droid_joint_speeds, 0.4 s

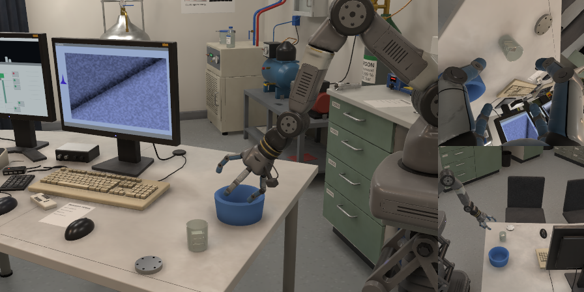R joints -20 41 122 20 -23 -8, 463 134 194, 63 9 -77, 77 10 64, 94, tips 0 -54 123, 53 0 123, 0 53 123, -53 0 123. Torso joints 323. Camera -73 1143 672, 48 -82 -31, -87 -50 -1

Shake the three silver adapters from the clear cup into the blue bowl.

[0.16, 0.79, -0.30, -0.70, -0.86, 0.29, 0.25, 0.000, 0.000, 0.000, 0.000, 0.000, 0.000, 0.000, 0.000, 0.000, 0.000, 0.000, 0.000, 0.000]
